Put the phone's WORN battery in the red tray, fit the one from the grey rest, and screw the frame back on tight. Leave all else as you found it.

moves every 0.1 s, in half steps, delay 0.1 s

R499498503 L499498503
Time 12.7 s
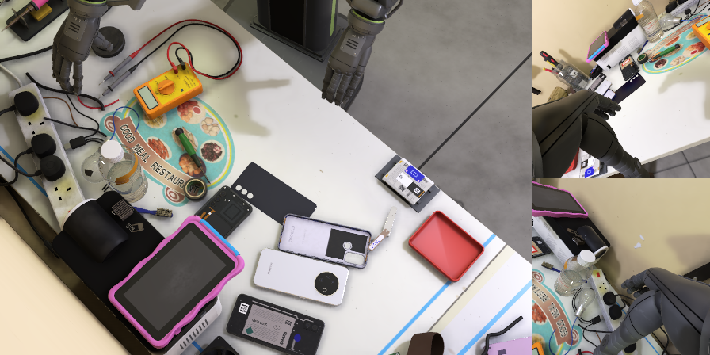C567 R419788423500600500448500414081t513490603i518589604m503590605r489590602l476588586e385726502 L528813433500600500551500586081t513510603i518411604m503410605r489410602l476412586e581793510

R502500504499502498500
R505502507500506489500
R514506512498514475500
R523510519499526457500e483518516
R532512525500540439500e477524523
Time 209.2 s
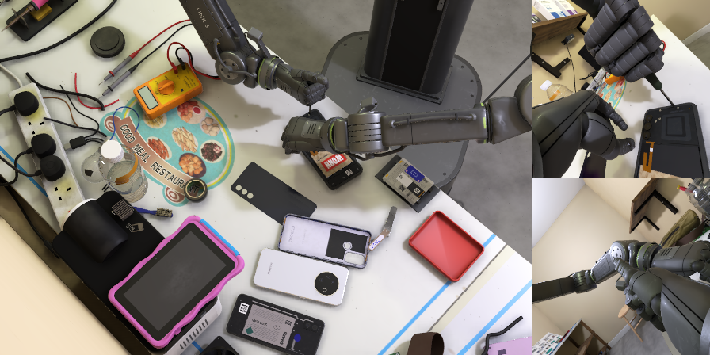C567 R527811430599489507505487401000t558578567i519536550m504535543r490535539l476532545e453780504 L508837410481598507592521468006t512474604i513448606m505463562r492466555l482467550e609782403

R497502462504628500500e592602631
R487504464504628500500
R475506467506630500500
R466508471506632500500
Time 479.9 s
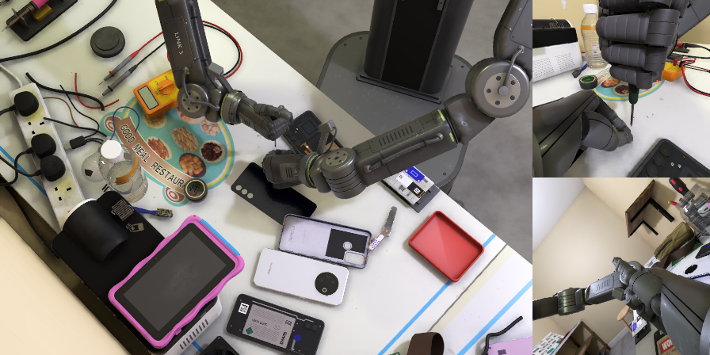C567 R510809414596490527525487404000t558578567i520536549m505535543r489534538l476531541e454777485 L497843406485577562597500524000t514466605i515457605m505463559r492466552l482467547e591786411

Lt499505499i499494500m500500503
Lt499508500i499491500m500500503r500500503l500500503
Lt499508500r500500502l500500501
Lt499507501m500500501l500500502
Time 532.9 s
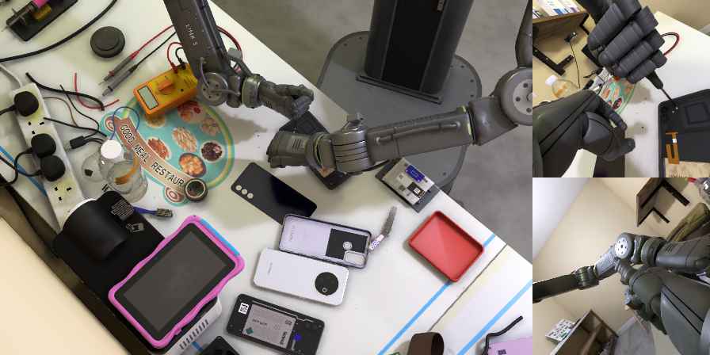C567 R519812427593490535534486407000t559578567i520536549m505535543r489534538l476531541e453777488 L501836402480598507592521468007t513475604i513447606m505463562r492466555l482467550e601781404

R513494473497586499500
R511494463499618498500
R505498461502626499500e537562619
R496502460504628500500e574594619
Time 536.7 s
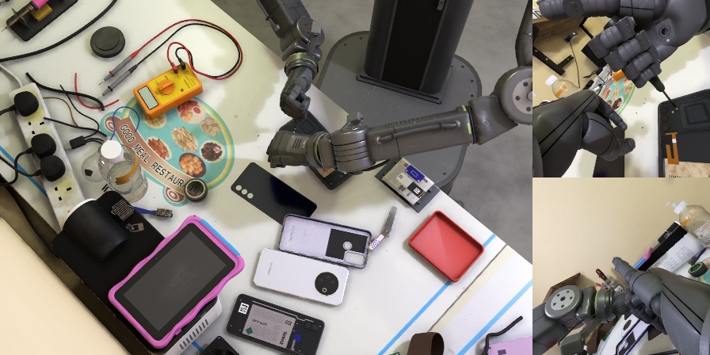C567 R517813412567490427426485434000t559578567i520536549m505535543r489534538l476531541e473800520 L501836402480598507592521468007t513475604i513447606m505463562r492466555l482467550e601781404

R512504523502428499500
R507504523502434499500
R507504521501442497500
R504504520501446497500
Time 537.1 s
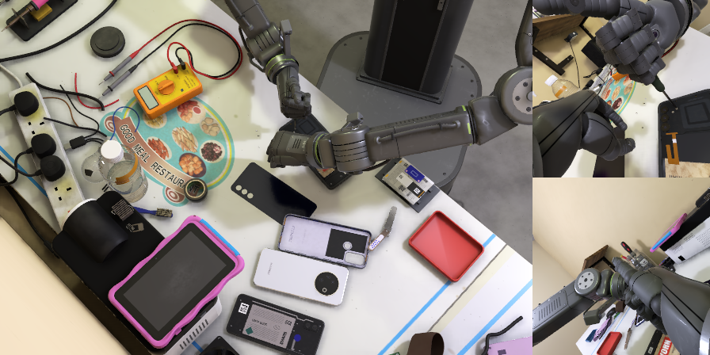C567 R520813416590490458457485411000t559578567i520536549m505535543r489534538l476531541e458788511 L501836402480598507592521468007t513475604i513447606m505463562r492466555l482467550e601781404

R503504518501450497500
R501504519500452500500
R501504519500452500500
R500504520501452497500
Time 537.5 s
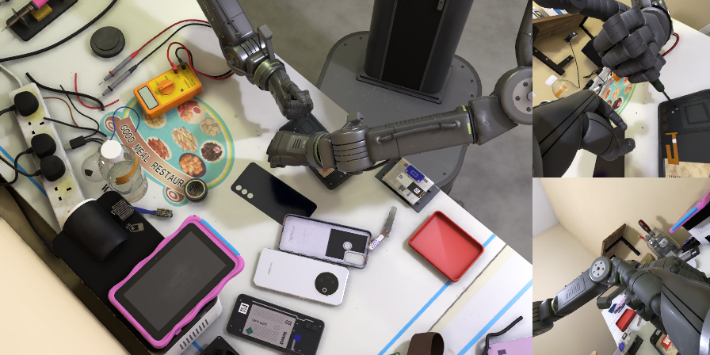C567 R520813420598491485484485402000t559578567i520536549m505535543r489534539l476531541e454781503 L501836402480598507592521468007t513475604i513447606m505463562r492466555l482467550e601781404

R499504518501452497500
R499504518502452499500
R496504517502452499500
R496504517502452499500
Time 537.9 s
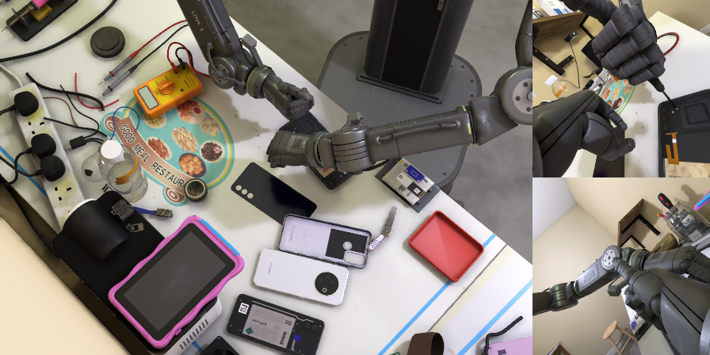C567 R520813424599491512511486402000t559578567i520536549m505535543r489534539l476531541e452778495 L501836402480598507592521468007t513475604i513447606m505463562r492466555l482467550e601781404

R495504515502456499500
R495504513502464499500
R498500510501476497500
R500496506
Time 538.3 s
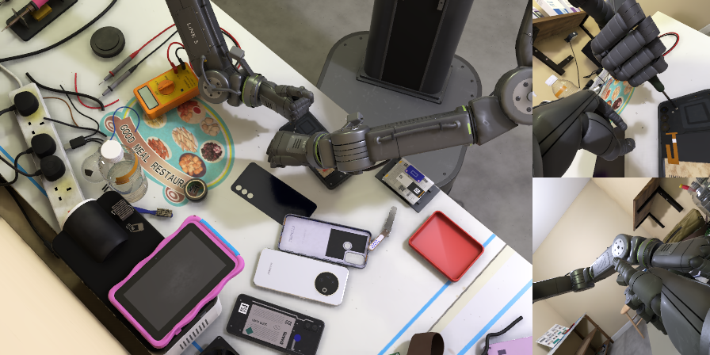C567 R519813426594491533532486406000t559578567i520536549m505535543r489534539l476531541e453778489 L501836402480598507592521468007t513475604i513447606m505463562r492466555l482467550e601781404

R502492504
R503490503
hold
R503494501
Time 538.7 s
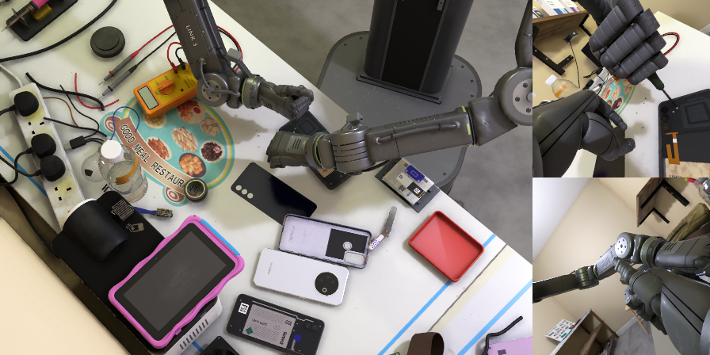C567 R519812427593490535534486407000t559578567i520536549m505535543r489534538l476531541e453777488 L501836402480598507592521468007t513475604i513447606m505463562r492466555l482467550e601781404

hold
hold
hold
hold
R508496488500542500500
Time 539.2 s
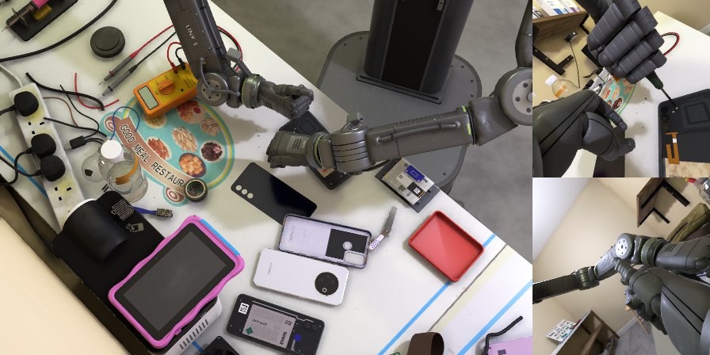C567 R519812427593490535534486407000t559578567i520536549m505535543r489534538l476531541e453777488 L501836402480598507592521468007t513475604i513447606m505463562r492466555l482467550e601781404

R513494473498586501500
R511494463500618500500
R503498462500626500500e537562619
R496502460504628500500e574596619
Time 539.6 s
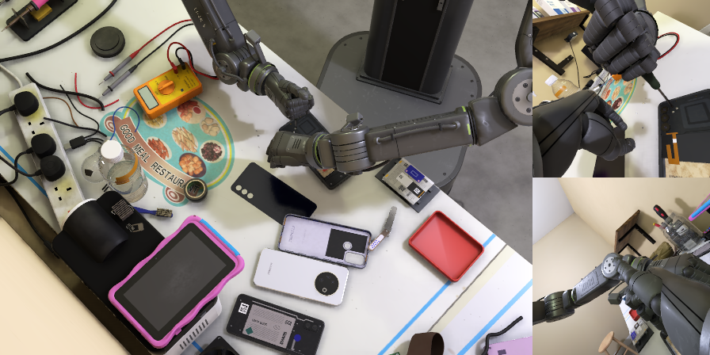C567 R520810419597488479477484404000t559578567i520536549m505535543r489534538l476531541e454782505 L501836402480598507592521468007t513475604i513447606m505463562r492466555l482467550e601781404

R490504461504628500500e622626616
R479504465504630500500e667640603
R469504472504632500500e701636572
R458506478506634498500
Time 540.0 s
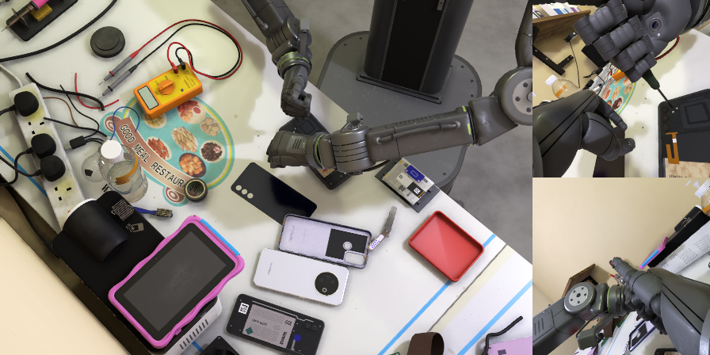C567 R516810410557488419418484445000t559578567i520536549m505535543r489534538l476531541e478804521 L501836402480598507592521468007t513475604i513447606m505463562r492466555l482467550e601781404

R456508484506634498500
R455508491503632497500
R459508495503626497500
R474506500501590497500
